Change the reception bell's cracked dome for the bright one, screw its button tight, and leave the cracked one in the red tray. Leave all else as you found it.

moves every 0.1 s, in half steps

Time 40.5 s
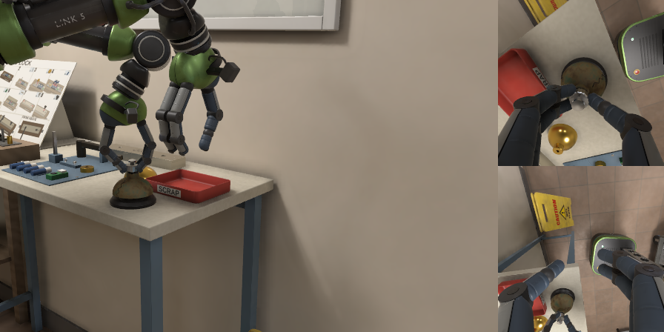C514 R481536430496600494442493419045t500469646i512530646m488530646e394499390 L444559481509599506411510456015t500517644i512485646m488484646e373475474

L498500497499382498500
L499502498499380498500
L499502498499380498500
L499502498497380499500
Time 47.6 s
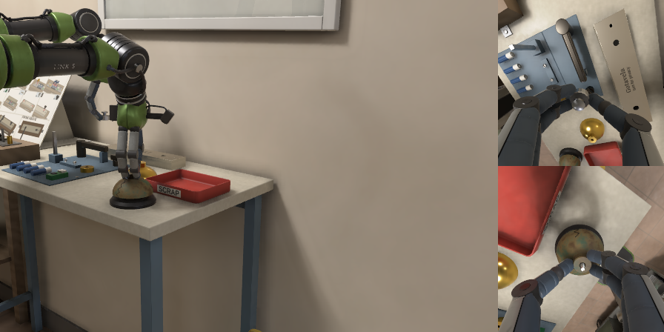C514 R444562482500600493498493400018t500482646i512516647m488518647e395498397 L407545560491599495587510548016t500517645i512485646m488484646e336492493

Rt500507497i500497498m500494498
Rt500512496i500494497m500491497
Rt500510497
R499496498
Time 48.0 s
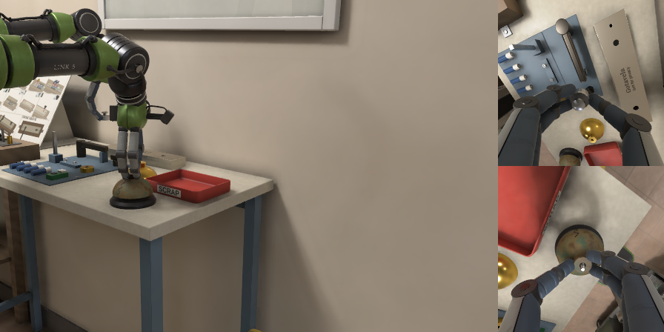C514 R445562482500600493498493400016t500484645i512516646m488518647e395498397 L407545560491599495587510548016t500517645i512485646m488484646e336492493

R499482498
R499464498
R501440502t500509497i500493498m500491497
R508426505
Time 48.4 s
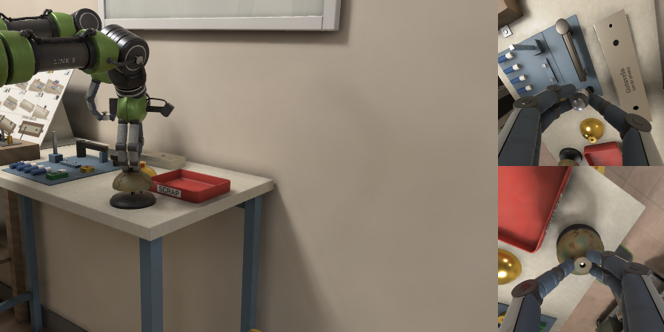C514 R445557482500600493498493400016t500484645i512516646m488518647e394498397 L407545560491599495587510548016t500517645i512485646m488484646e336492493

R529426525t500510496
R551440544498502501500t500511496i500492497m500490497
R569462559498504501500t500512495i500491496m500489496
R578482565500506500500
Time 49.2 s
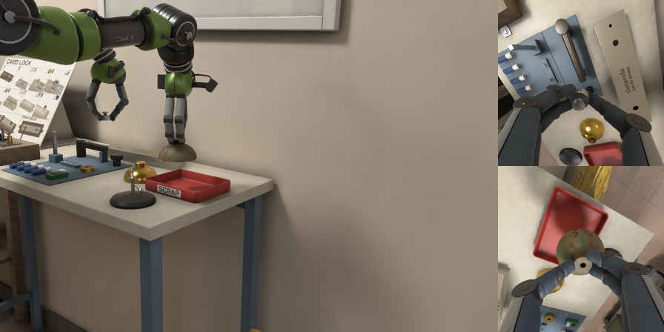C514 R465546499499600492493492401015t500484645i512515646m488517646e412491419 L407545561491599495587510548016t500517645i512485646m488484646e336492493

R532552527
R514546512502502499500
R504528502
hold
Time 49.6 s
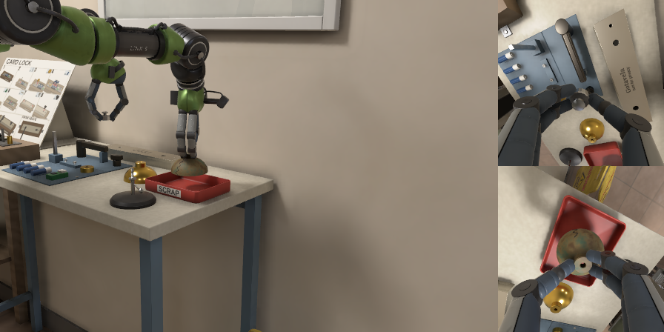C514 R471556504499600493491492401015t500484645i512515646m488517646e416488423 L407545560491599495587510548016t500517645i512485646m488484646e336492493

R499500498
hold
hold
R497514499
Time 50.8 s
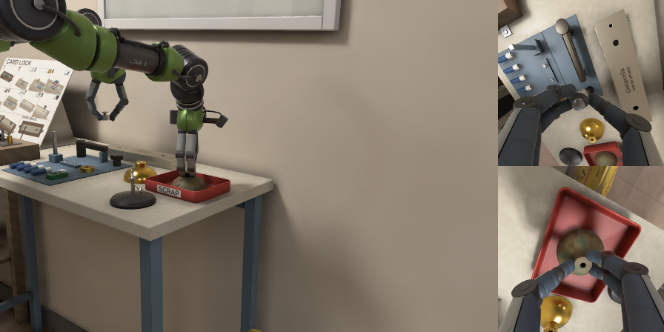C514 R471566504499600492491492401015t500484645i512515646m488517646e418487425 L407545560491599495587510548016t500517645i512485646m488484646e336492493

hold
hold
R499498498500502500500t500508497i500493497m500492497
R499494498500504500500t500503499i500497499m500497499
R498478497t500499500i500501500m500501500
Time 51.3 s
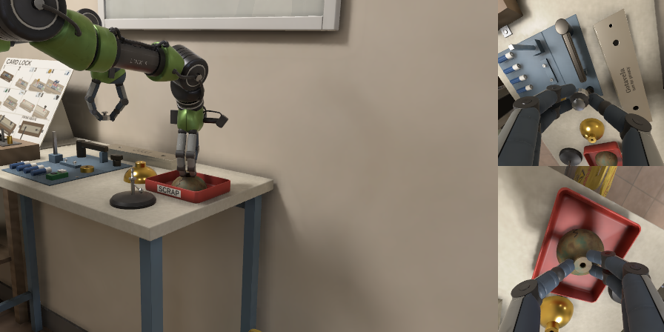C514 R471566504499600492489492401016t500483645i512516646m488518646e418486425 L407545561491599495587510548016t500517645i512485646m488484646e336492493

R496460500t500498500i500502500m500502500
R477448511500498500500t500497500i500504500m500503500
R452448528500494500500t500496500i500504500m500504500
R426464544500486500500t500488500i500512500m500512500
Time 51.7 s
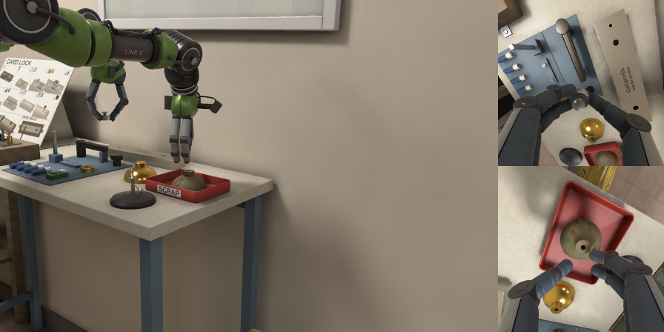C514 R466557507499600492491492401025t500479645i512520646m488522647e415488424 L407545560491599495587510548016t500517645i512485646m488484646e336492493

R411484554500480500500i500511500m500510500
R404498559500474500500t500492500
R404502561502472499500
R408502556502472499500
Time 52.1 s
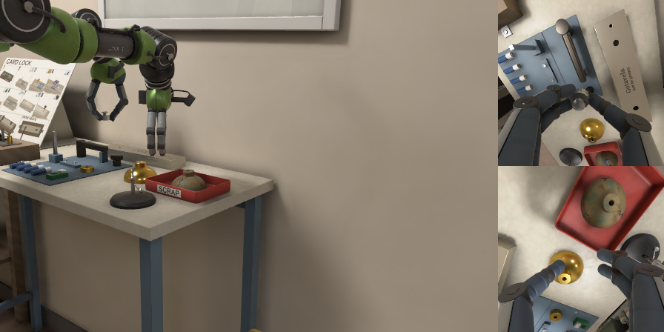C514 R449557518501600492507492401044t500469645i512530646m488530647e411487428 L407545561491599495587510548016t500517645i512485646m488484646e336492493

R417504549503476501500
R436506538501484502500
R457508525
R478506513500496500500
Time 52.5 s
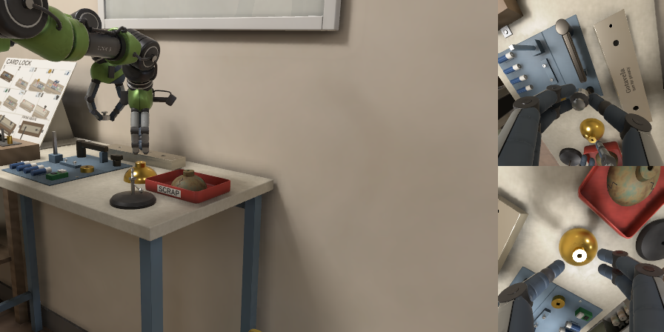C514 R439558525501600493516493402044t500469645i512530646m488530647e408486433 L407545561491599495587510548016t500517645i512485646m488484646e336492493

hold
hold
R500498496
hold
R500500496t500503500i500496500m500496500
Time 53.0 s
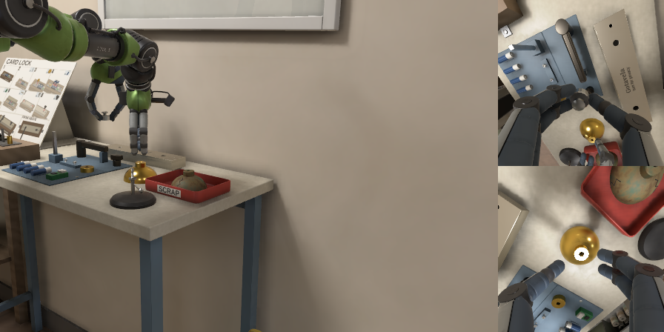C514 R438559526502600493517493402044t500469645i512530646m488531647e407485433 L407545561491599495587510548016t500517645i512485646m488484646e336492493

R500512496t500504500m500495500
R501524495501500502500t500504500i500496500m500495500
R501534495t500504500i500496500m500495500
R502536496t500504500i500496500m500495500
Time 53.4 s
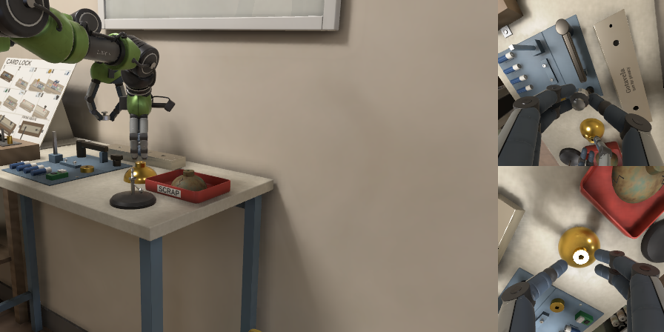C514 R438562525501600493517493402035t500474645i512526646m488525647e408485434 L407545561491599495587510548016t500517645i512485646m488484646e336492493

R501528497t500504500i500496500m500495500
R501518497t500504500i500496500m500495500
R498508497502500499500t500504500i500496500m500495500
Rt500504500i500496500m500495500
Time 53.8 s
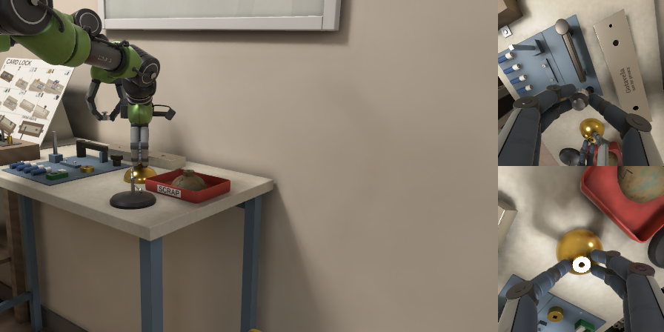C514 R439567525501600493517493402024t500479645i512521646m488519647e408484435 L407545561491599495587510548016t500517645i512485646m488484646e336492493

Rt500504500i500496500m500495500
Rt500504500i500496500m500495500
Rt500499501i500496501m500500499
Rt500501500i500500501m500498499
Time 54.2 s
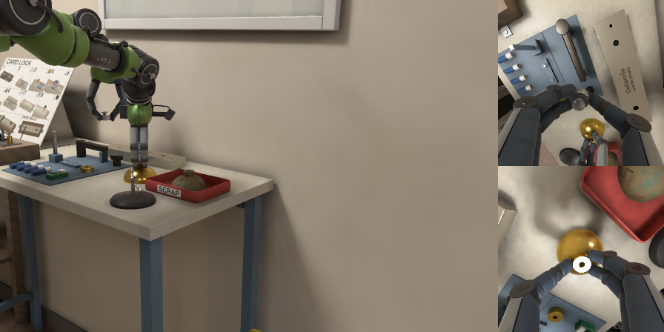C514 R438567525501600494517494402019t500480646i512517647m488516647e408484435 L407545560491599495587510548016t500517645i512485646m488484646e336492493

Rt500506498i500497499m500495498
Rt500511496i500494497m500491498 Li500509497m500515494
Rt500509496m500493498
R501496497t500509497i500493498m500492498
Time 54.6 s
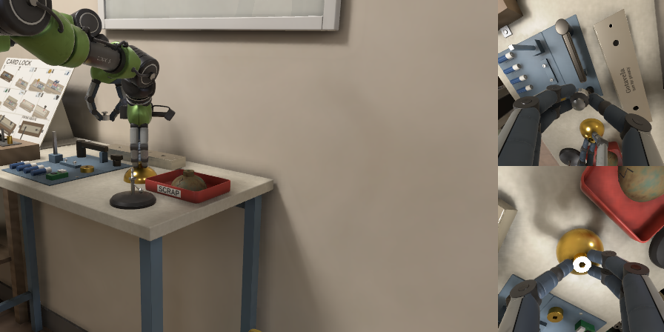C514 R438567525501600494517493402017t500482645i512517646m488515647e408484435 L407545561491599495587510548016t500517645i512485646m488484646e336492493

R501482497i500493498
R501462497t500509497
R499436491500502500500i500493497m500492497
R501416478500504500500
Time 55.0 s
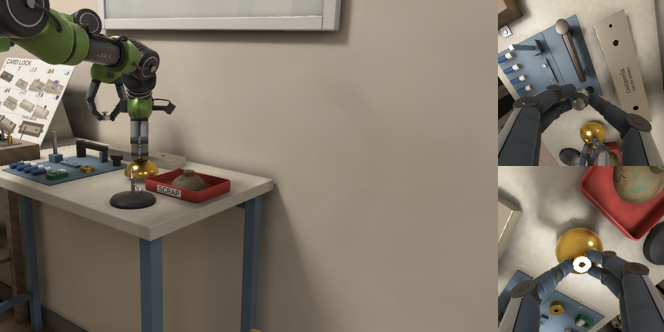C514 R439561525501600494517494402017t500482645i512517647m488515647e408486433 L407545561491599495587510548016t500517645i512485646m488484646e336492493

R504412451500508500500t500511496i500491497m500491497
R509420425500510500500t500512496i500491497m500490497
R511442401500512500500
R514462385498516501500
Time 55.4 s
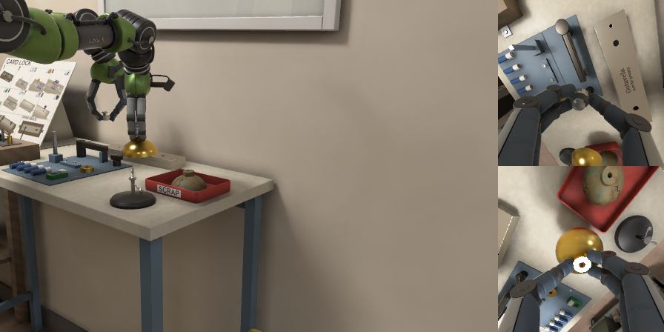C514 R440547514501600494511494401016t500483645i512516646m488515647e404492421 L407545561491599495587510548016t500517645i512485646m488484646e336492493

R514480378498516501500m500490496
R516488377498516501500
R514496385498514501500
R512500398499512498500
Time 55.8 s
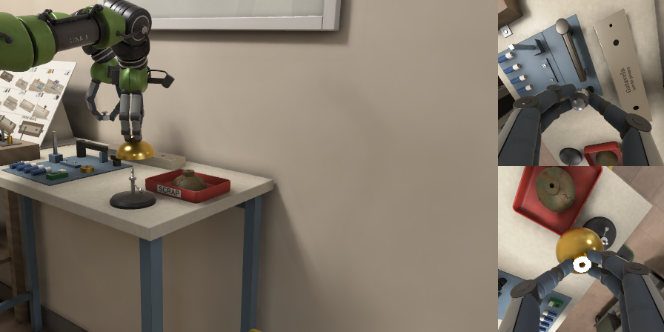C514 R443545492500600494501494400016t500483645i512516646m488515647e398497404 L407545560491599495587510548016t500517645i512485646m488484646e336492493

R507504422
R505504446499504498500
R503502470
hold
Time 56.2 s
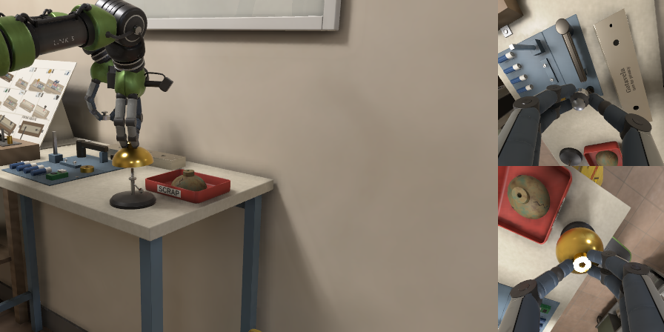C514 R444546481500600494498494400016t500483645i512516646m488515647e394498396 L407545560491599495587510548016t500517645i512485646m488484646e336492493

hold
hold
hold
R498516501499500505500
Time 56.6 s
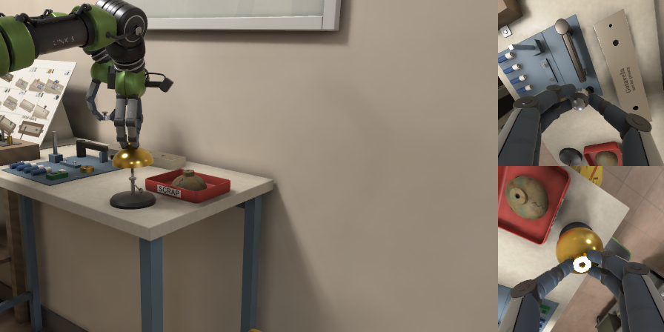C514 R444546481500600494498494400016t500483645i512516646m488515647e394498396 L407545561491599495587510548016t500517645i512485646m488484646e336492493

R499536503497500511500
R499550503
R501548502
R500532500
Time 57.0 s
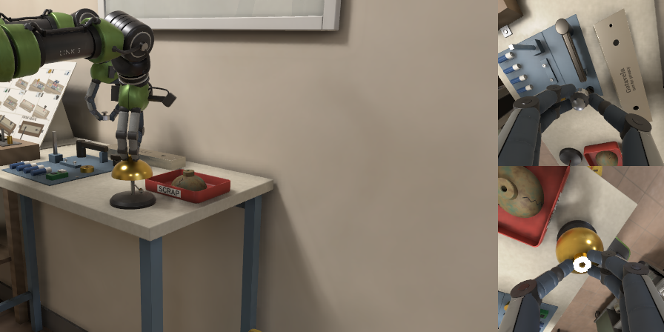C514 R444553481495600492498492400016t500483645i512516646m488515647e396498398 L407545560491599495587510548016t500517645i512485646m488484646e336492493

R499514498
hold
hold
hold
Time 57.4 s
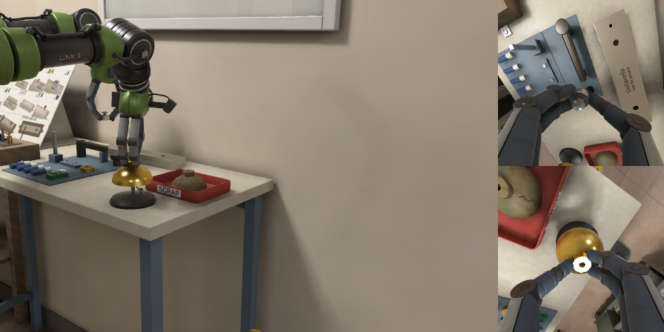C514 R444555481495600492498492400016t500483645i512516646m488515647e396498398 L407545560491599495587510548016t500517645i512485646m488484646e336492493

hold
R499500498
R498504501501500502500
R497508499
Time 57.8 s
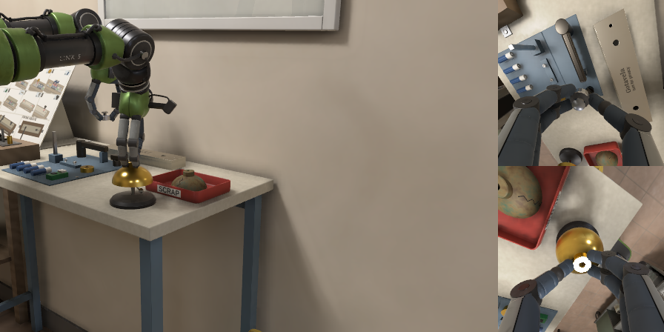C514 R444556482495600492498492400016t500483645i512516646m488515647e396498398 L407545560491599495587510548016t500517645i512485646m488484646e336492493

R499510498
R499510498
R499510498
R499510498
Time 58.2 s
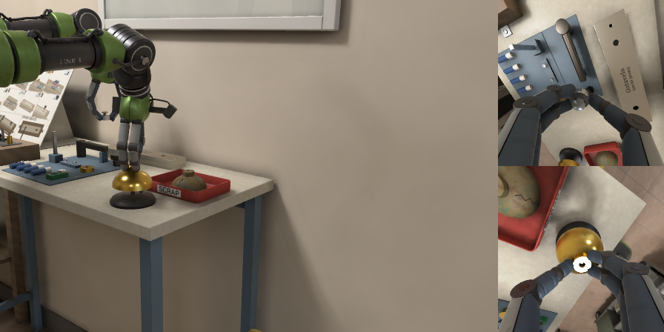C514 R444558482494600492498492400016t500483645i512516646m488515647e396498398 L407545560491599495587510548016t500517645i512485646m488484646e336492493

R499512498
R499512498
R499512498
R499512498
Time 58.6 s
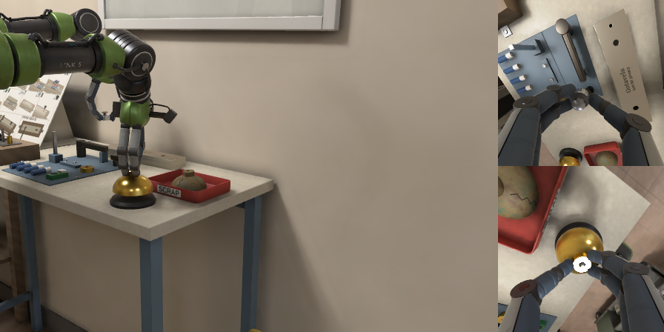C514 R444561482494600493498492400016t500483645i512516646m488515647e396498398 L407545560491599495587510548016t500517645i512485646m488484646e336492493

R499510498
R499506498
hold
hold
R496500498500502500500t500508497i500493497m500492497
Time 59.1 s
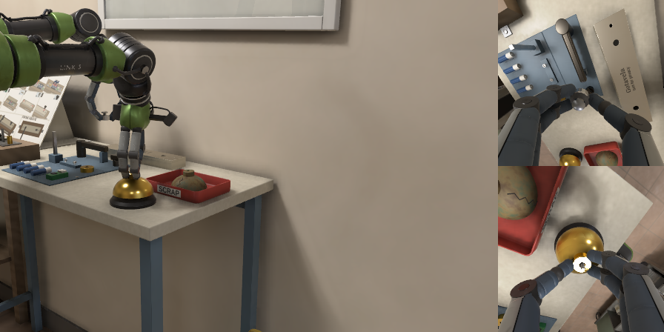C514 R444562482495600493498492400016t500483645i512516646m488515647e396498398 L407545560491599495587510548016t500517645i512485646m488484646e336492493

R496496498500504500500t500503499i500497499m500497499 L500498496500502500500
R499478498t500499500i500501500m500501500 L507500480500504500500
R501456495t500498500i500502500m500502500 L517502458500506500500
R515436477t500497500i500503500m500503500 L532504428500512500500
